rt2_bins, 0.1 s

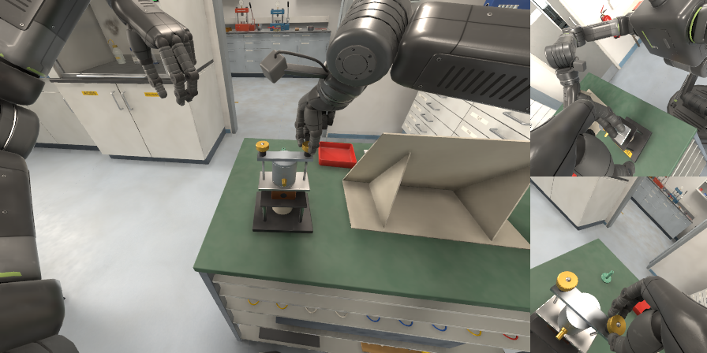R 489 59 234, -1 1 -100, 92 39 -1, 19, tips 10 27 123, 25 58 124, 7 64 126, -9 41 58, -21 40 52. L 413 300 346, 0 0 -100, 22 98 0, 42, tips 15 -18 124, 23 -75 125, 6 -75 125, -10 -40 66, -21 -39 59. Base. Head 18 37. Camera 117 29 463, 71 24 -66, 30 -95 -2

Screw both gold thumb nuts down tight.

0 128 128 128 128 128 86 255 128 129 128 128 128 128 128 126 127 128 129 127 128 128 128 128 128 128 128 128 128 144 128 128 128 128 128 128 128 128 128 128 128 128 128 128 128 128 128 128 128 128
